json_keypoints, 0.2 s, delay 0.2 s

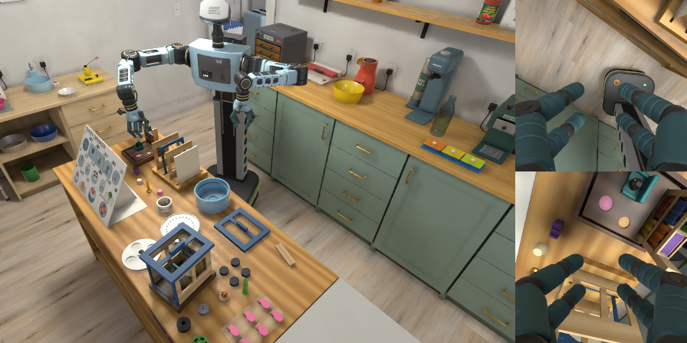R 555 -214 192, -1 14 -99, -100 -5 1, 35, tips 19 -25 131, 19 25 131, -19 25 131, -19 -25 131. L 412 283 280, 0 0 -100, 9 -100 0, 33, tips 19 25 131, 19 -25 131, -19 -26 131, -19 26 131. Base. Camera 1684 775 1100, -74 -23 -63, -33 94 4
{"right": {"points": [556.3, -230.0, 310.5, 582.1, -212.4, 191.5, 527.6, -214.9, 191.8], "thumb": [18.7, -25.2, 131.5], "index": [18.6, 25.5, 131.5], "middle": [-18.6, 25.4, 131.2], "ring": [-18.6, -25.5, 131.2]}, "left": {"points": [411.3, 282.4, 399.9, 414.2, 255.9, 279.9, 409.4, 309.1, 279.9], "thumb": [18.6, 24.8, 130.6], "index": [18.6, -24.9, 130.8], "middle": [-18.6, -25.6, 130.7], "ring": [-18.6, 25.6, 130.6]}, "base": [0.0, 0.0, 0.000]}

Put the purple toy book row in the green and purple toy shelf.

{"right": {"points": [556.9, -229.0, 310.6, 582.7, -211.4, 191.6, 528.3, -213.9, 191.9], "index": [18.6, 25.3, 131.4], "middle": [-18.6, 25.5, 131.1], "ring": [-18.6, -25.2, 131.2]}, "left": {"points": [412.6, 284.4, 399.0, 415.4, 257.5, 279.0, 410.5, 310.9, 278.9], "middle": [-18.6, -25.4, 130.7], "ring": [-18.6, 25.4, 130.6]}, "base": [58.8, 78.7, -0.127]}
